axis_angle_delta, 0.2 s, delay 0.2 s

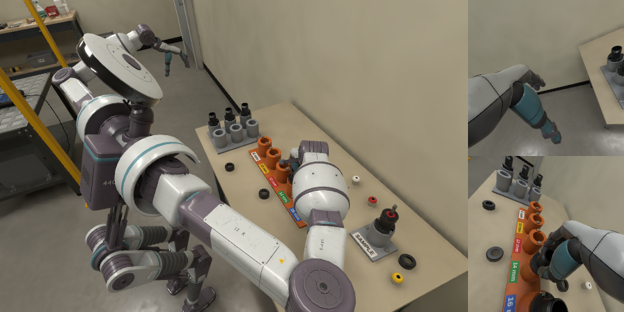R 564 -327 132, 0 1 -100, 70 71 1, 35, tips 21 30 153, 34 85 155, 9 85 155. L 603 587 330, 0 0 -100, -100 0 0, 119, tips 22 14 152, 30 -130 154, 6 -130 154. Camera -47 -740 916, 44 59 -68, 74 -66 -10

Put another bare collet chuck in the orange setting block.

right position: 0.8 2.2 6.2; rotation: -0.01 -0.23 0.97 0.5; gripper: 5.5; thumb: 0.0 -1.1 0.0; index: -0.1 1.2 0.0; middle: 0.0 1.1 0.0
left position: 0.0 0.0 0.0
